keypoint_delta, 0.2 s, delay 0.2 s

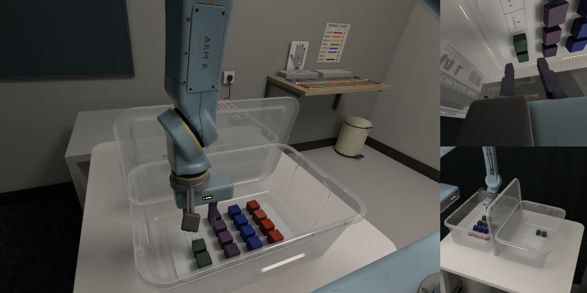R -34 348 310, 3 99 -10, 94 0 34, 36. Base. Camera 441, 3 49 87, 100 -6 0

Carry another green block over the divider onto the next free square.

R501527499499500500499501500
